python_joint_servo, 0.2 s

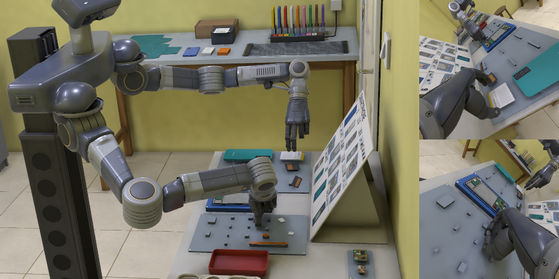R joints 40 70 -84 68 106 -76 -75, 513 -139 -2, -1 2 -100, -12 99 2, 5, tips 17 32 106, 18 61 108, 6 43 71, -10 40 63, -21 39 57. L joints 34 77 -64 37 100 -95 -91, 591 258 58, 0 -3 -100, 5 100 -3, 65, tips 15 -7 124, 24 -87 126, 6 -87 125, -10 -41 66, -22 -39 60. Torso joints 495. Base. Camera 700 -1602 895, -19 90 -40, 98 17 -8
right.servo_j([0.704, 1.225, -1.464, 1.194, 1.848, -1.330, -1.307])
right.gripper.move(0.005)
right.move_thumb(0.017, 0.032, 0.106)
right.move_index(0.018, 0.061, 0.108)
right.move_middle(0.006, 0.043, 0.071)
right.move_ring(-0.010, 0.040, 0.063)
right.move_little(-0.021, 0.039, 0.057)
left.servo_j([0.597, 1.338, -1.125, 0.651, 1.749, -1.666, -1.580])
left.gripper.move(0.065)
left.move_thumb(0.015, -0.007, 0.124)
left.move_index(0.024, -0.087, 0.126)
left.move_middle(0.006, -0.087, 0.125)
left.move_ring(-0.010, -0.041, 0.066)
left.move_little(-0.022, -0.039, 0.060)
torso.move(0.495)
base.move(0.000, 0.000, 0.000)

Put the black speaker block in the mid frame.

right.gripper.move(0.002)
right.move_thumb(0.017, 0.033, 0.105)
right.move_index(0.018, 0.058, 0.107)
right.move_middle(0.006, 0.043, 0.069)
right.move_ring(-0.010, 0.041, 0.061)
right.move_little(-0.021, 0.040, 0.055)
left.gripper.move(0.066)
left.move_thumb(0.015, -0.006, 0.124)
left.move_middle(0.006, -0.088, 0.125)
left.move_little(-0.021, -0.039, 0.060)
